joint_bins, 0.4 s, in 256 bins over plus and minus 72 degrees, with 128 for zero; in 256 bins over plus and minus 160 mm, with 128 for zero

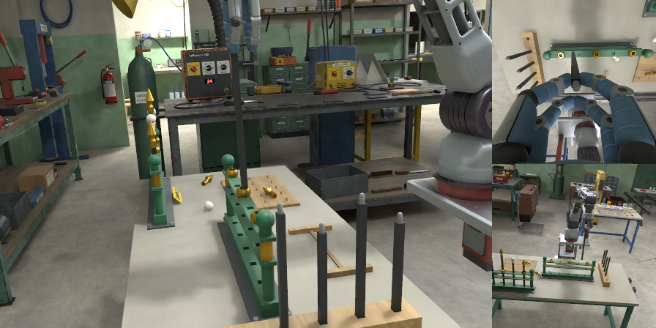R joints -7 22 66 0 92 97, 852 69 501, 0 1 -100, 0 -100 -1, 5, tips 18 -8 145, 18 13 146, -18 4 144, -18 -4 145. Torso joints 406. Base. Camera 1014 917 505, -18 -95 -26, -98 20 -5

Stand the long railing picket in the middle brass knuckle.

141 123 136 128 125 115 0 128 128 128 127 127 127 128 128 128 128 128 128 128 128 128 128
